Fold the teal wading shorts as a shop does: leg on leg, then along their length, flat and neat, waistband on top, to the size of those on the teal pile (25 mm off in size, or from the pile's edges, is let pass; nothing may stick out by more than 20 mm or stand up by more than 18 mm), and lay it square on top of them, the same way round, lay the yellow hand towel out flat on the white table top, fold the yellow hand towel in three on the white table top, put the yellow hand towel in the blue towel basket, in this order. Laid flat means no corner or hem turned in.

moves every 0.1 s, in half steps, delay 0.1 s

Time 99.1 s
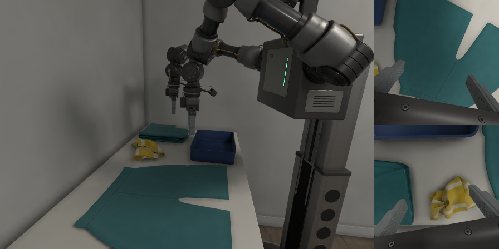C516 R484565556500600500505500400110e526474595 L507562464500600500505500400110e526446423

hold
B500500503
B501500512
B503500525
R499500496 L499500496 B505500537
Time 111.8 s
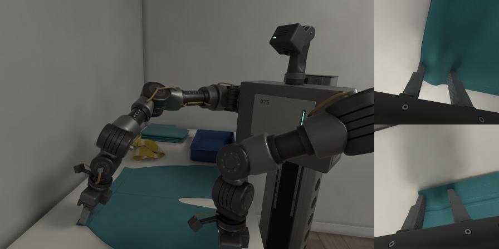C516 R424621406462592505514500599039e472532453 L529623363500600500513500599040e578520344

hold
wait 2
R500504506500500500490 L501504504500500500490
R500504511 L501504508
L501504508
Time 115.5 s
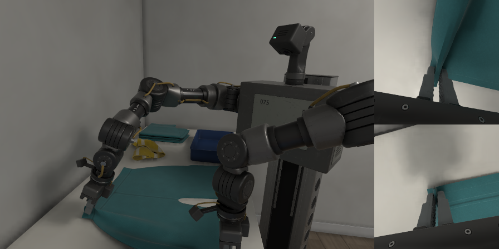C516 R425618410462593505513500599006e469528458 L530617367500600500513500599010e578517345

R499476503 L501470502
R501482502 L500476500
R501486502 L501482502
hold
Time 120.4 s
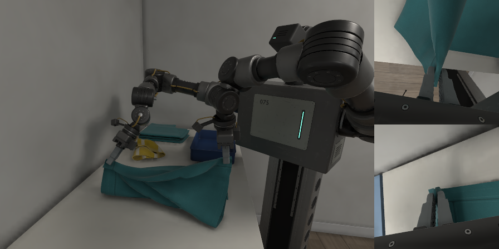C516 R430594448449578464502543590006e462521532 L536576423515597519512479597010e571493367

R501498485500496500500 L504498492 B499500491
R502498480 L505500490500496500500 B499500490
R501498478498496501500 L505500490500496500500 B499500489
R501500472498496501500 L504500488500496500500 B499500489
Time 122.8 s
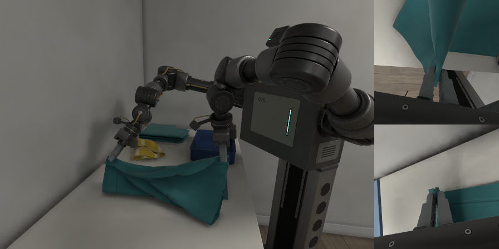C516 R429594455448578466505543590006e477518536 L535576426515597519516479596010e555495360

R502498427498488501500 L514500467499488498500 B497500475
R504498427498490501500 L514500467500488500500 B498500474
R504500428500490500500e498500439 L514500467500490500500e525496468 B498500475
R504500428500490500500e498498439 L512498468500490500500 B497500475
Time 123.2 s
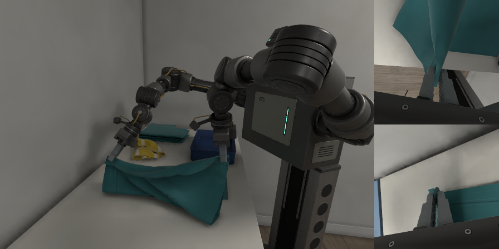C516 R429594455447578465505544590006e481519535 L535576426515597519515479596010e551496358

R504498427500488500500e498502439 L514498467500490500500 B497500475
R504498427498488501500e498504441 L515500469500488500500 B497500474
R502498427498488501500e498504441 L512500468500490500500 B497500475
R503500429501490502500 L512500468500490500500 B497500475
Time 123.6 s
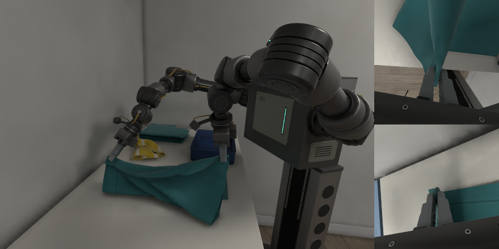C516 R429594455448578465505543590006e486519534 L535576427515597519516479596010e549496357

R504498428500490500500 L514500467500490500500 B498500476
R504500428500490500500 L516500467500488500500 B498500476
R504500428498488501500 L514500467499488498500 B497500476
R503500431499490503500 L513498470497490499500 B497500477
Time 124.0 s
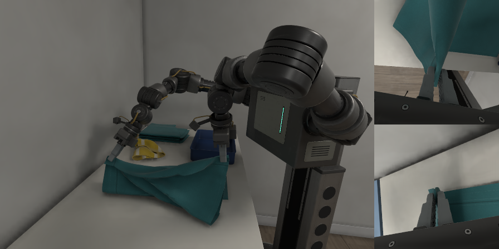C516 R428594455448578465505543590006e491520531 L534576426515597519515479596010e546497355

R504498433501490502500 L513498472498490501500 B498500478
R504498433500490500500 L513498472500490500500 B498500478
R504500433500490500500 L513500470500490500500 B497500478
R503500435498490501500 L513500472500490500500 B497500479
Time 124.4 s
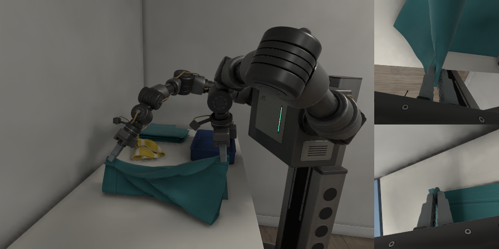C516 R429594454448578465505543590006e496522529 L535576426515597519515479597010e543498354

R504498439498490501500 L514500474500492500500 B498500480
R503498442500492500500 L512500474500492500500 B498500481
R503500442500492500500 L510500473500492500500 B498500482
R503500442501492502500 L510500475500492500500 B498500483
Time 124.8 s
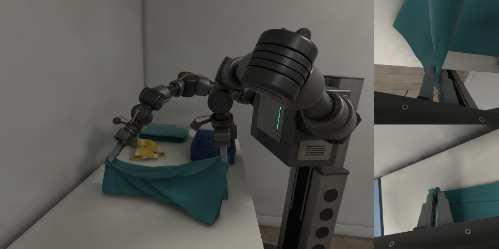C516 R429594453448578465504543590006e501524526 L535576426515597519515479597010e541499353

R504498446501492502500 L511498477500492500500 B498500484
R504498450500492500500 L512498479500492500500 B499500484
R503498454500494500500 L510498480500492500500 B499500485
R502500457498494501500 L508500480499494498500 B498500486
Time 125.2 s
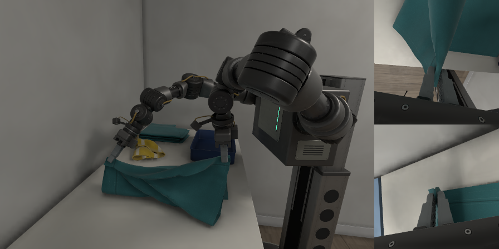C516 R429594452448578465504543590006e506526521 L535576425515597519514479597010e539500352

R504500456500494500500 L508500480499494498500 B498500488
R505498460500494500500 L510500481500494500500 B499500489
R504498463500494500500 L509500484500494500500 B499500490
R501500466 L507500485500494500500 B499500491
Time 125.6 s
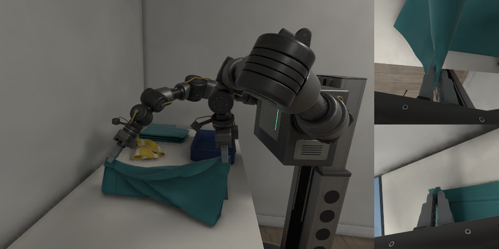C516 R429594450448578464503543590006e510528517 L536576425515597519513479597010e538501350

R502500470498496501500 L506500487 B499500492
R503500473501496502500 L507500489500496500500 B499500493
R503500478501496502500 L507500489e513494493 B499500494
R501498478500496500500 L506498492500496500500e512494492 B500500495
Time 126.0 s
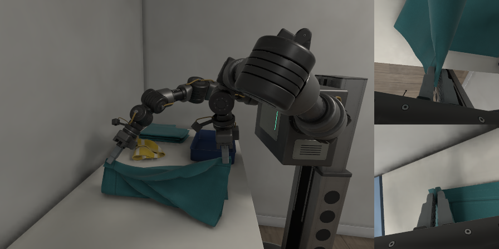C516 R429594449448578464502543590006e513529514 L536576424515597519512479597010e538502349

R500498483 L504498492
R501498485500498500500 L504500494 B500500498
R502500487 L504500494500498500500
R501498491
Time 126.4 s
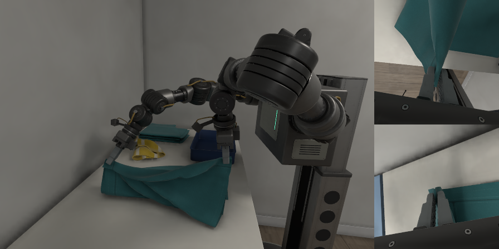C516 R429594448449578464502543590006e515530510 L536576423515597519512479597010e539501349

R502498495498498501500 L503498497
R501500497
L500500500
hold
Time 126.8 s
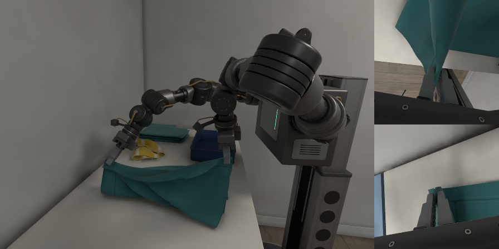C516 R430594446449578463501544590006e515530509 L537576423515597520511479597010e539501348

hold
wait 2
R501500504 L501500510
R501500510 L503502520497500499500
R502502516499500498500 L505506532
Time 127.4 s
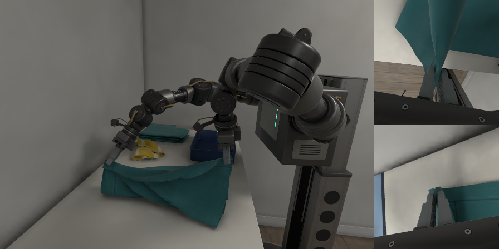C516 R430594446449578463501544590006e515531510 L537576423515597520511479597010e539501348

R502504523 L505508543495502498500
R502506525497498497500 L506512553495502498500
R501506527 L506514559493500498500
R502508529499498496500 L509516562493500498500
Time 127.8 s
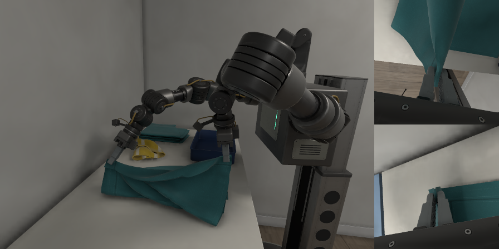C516 R430595450450578462501544590006e513530515 L538578431516597516512482598010e532499358

R502508531 L507518563493500498500
R504510528499500496500 L509520561495502498500e461496582
R503512527 L508520559495502498500
R503512527499498496500 L508522559496502499500
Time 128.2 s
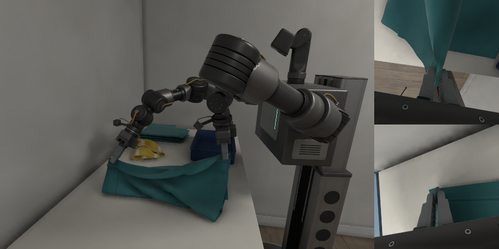C516 R430596456452579461501545589006e512530522 L539582443518598512512486598010e522499374

R503512527 L507522557496500499500
R503512527 L507524557496500499500
R504514524499500498500 L507526557493500498500
R502516525 L507528557
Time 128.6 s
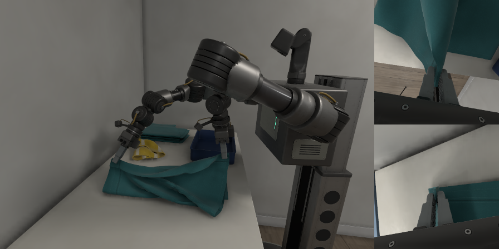C516 R431598460454579460501545589006e511531527 L540586453518598508512489599010e516500390

R502518525499500498500 L507530557496500499500
R502518525499500498500 L509532554496500499500
R504518522 L508536552495502498500
R504520522499498498500 L508538552496502499500e492522575
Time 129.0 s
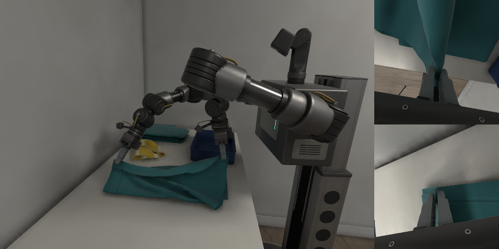C516 R431602466455580460502546589006e510532532 L542592465520598504512494599010e513504406

R502522523 L507538550496500499500
R502524523501500497500 L507538550496500499500
R503524520 L507540549496500499500
R502524518499500498500 L505542545496500499500
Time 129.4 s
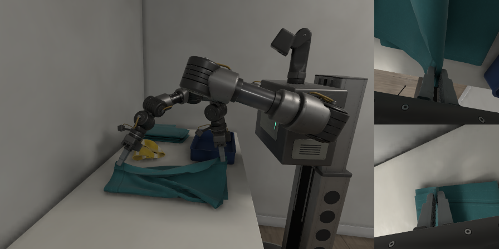C516 R432607470456580460502546589006e510534536 L543600475521598500513497599010e511509420

R502524516499500498500 L505544543496500499500
R502526516 L504546541496500499500
R501528515501500497500 L506546540496502499500
R501528515 L506544536496502499500
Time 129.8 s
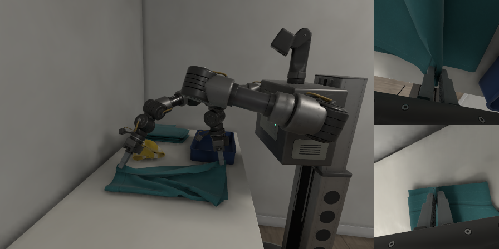C516 R432612473457581460502546589006e510537538 L544608484521598497513500599010e512516432

R501524510502500499500 L504540530
R501520508502500499500 L502532523498500501500
R501514504 L502524516
R501506502 L503512508
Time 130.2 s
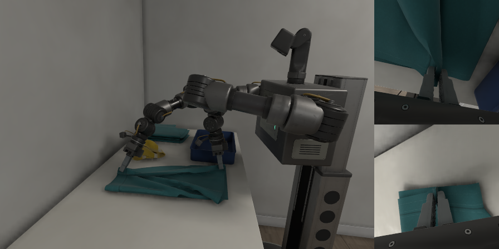C516 R432617476458582461503544590006e510540539 L545617490522597494514503599010e513522441

hold
hold
hold
R500500500500500500540 L500500500499500498536
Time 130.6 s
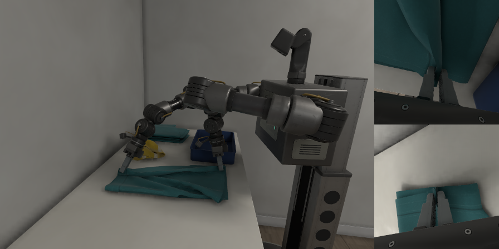C516 R433618476458582461503544590006e510541539 L545618491521597494514503599010e513524442

R499500503 L501498502
hold
R501498502
hold
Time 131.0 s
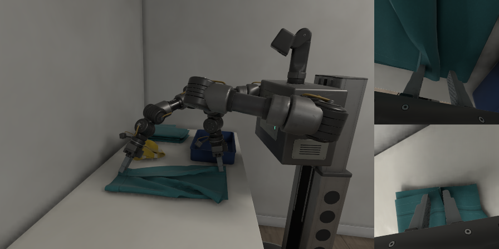C516 R432618476458582461503544590023e510541539 L545618491522597494514503599040e513524442

hold
hold
R501500502
hold
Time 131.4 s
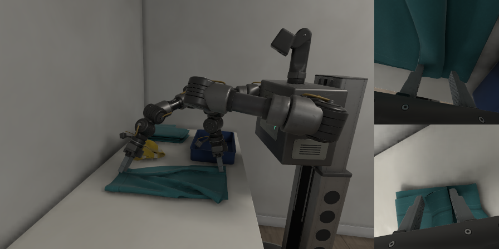C516 R432617476458582461503544590046e510540539 L545618491522597494514503599046e513524442

hold
hold
R501492502 L501492502
R502484506 L501482504
R503474508 L501472504
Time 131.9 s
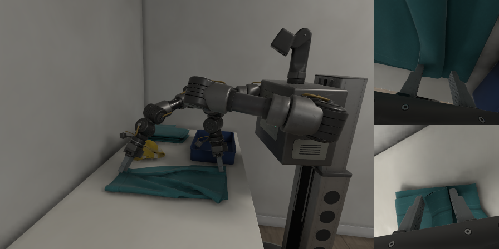C516 R433617477458582461503544590046e510540539 L545618491522597494514503599046e513523442

R503468509 L501466504
R504466505504500499500 L501464502501500502500
R504466501508502499500 L500466500e504468494
R506470498514502497500 L499468498501500504500
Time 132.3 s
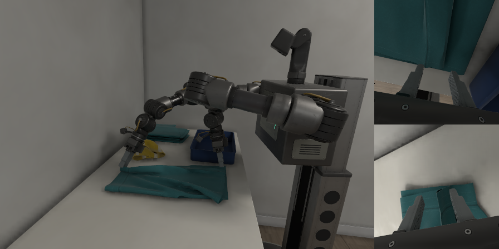C516 R433612478458582461503544590046e510536542 L545612492522597494514503599046e514519442

R505472496520504497500 L499472496502500506500
R505474496528506494500 L500474494505500509500
R506476494530506496500 L499476492505498509500
R504482494528506496500 L499482492505500507500
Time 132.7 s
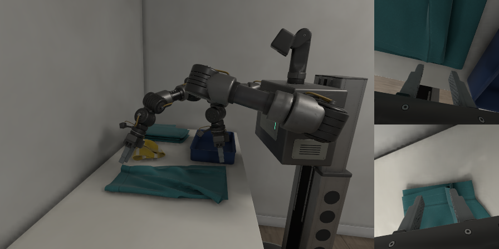C516 R434606478459586470505535594046e510530534 L545606492519598495514502599046e515513440

R504488494522504496500 L500490494502500506500
R504494499 L499496498501500504500
hold
R501500502502500499500
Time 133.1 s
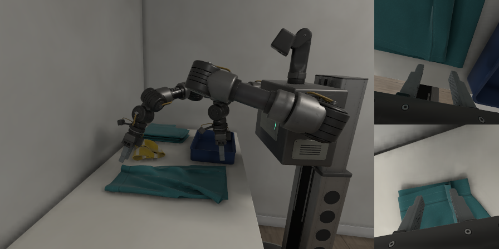C516 R435603477461591487509518598046e512527520 L545603490514599498513500599046e515511439

hold
hold
hold
R499502504503502501500 L501506497501500504500
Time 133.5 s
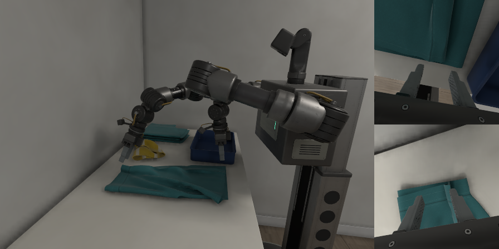C516 R435603477461591488509517598046e512527519 L545603490514599498513500599046e515511439

R500506506504502501500 L500512494501500508500
R501514508506502500500 L500522487503500514500
R501520510508502499500 L498528484502500518500
R501524510508500499500 L499532485502500516500
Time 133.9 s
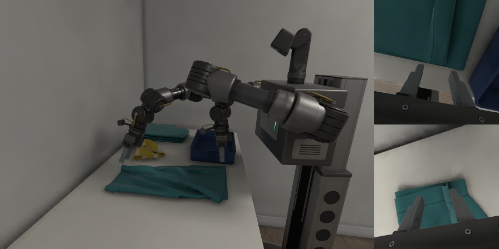C516 R435604478461591490510515598046e513528518 L545605490510599498513500599046e515511439

R501526508506500498500 L500534487502500512500
R498530507 L501536491
R498532505 L500536494
R497534503 L499536498
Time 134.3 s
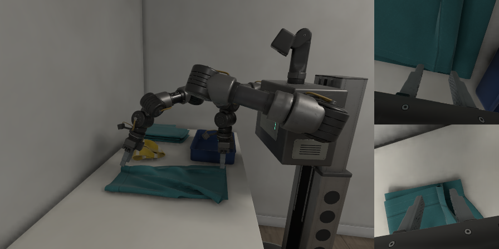C516 R435609480462592494511510599046e513532515 L545611487501600500513500599046e514515441

R495534504 L500534500
R494530502 L500528500
R496522501 L499520498
R497512499 L499510498
